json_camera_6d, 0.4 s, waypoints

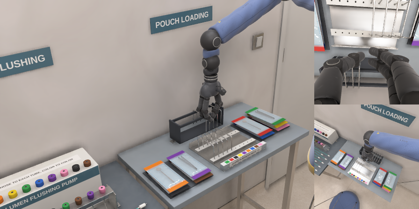R 251 52 1515, 7 90 42, -83 29 -48, 8, tips 0 -16 177, 15 14 178, -15 15 178. Base. Camera 859, -6 -90 -44
{"arm": {"position": [0.251, 0.052, 1.515], "rotation": [0.558, 0.319, -0.766, -0.827, 0.288, -0.483], "gripper": 0.008, "thumb": [0.000, -0.016, 0.177], "index": [0.015, 0.014, 0.178], "middle": [-0.015, 0.015, 0.178]}, "base": [0.000, 0.000, 0.000]}

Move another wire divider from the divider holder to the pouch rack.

{"arm": {"position": [0.208, 0.009, 1.599], "rotation": [0.565, 0.326, -0.758, -0.823, 0.297, -0.485], "gripper": 0.008, "thumb": [0.000, -0.016, 0.177], "index": [0.015, 0.014, 0.178], "middle": [-0.015, 0.015, 0.178]}, "base": [0.000, 0.000, 0.000]}
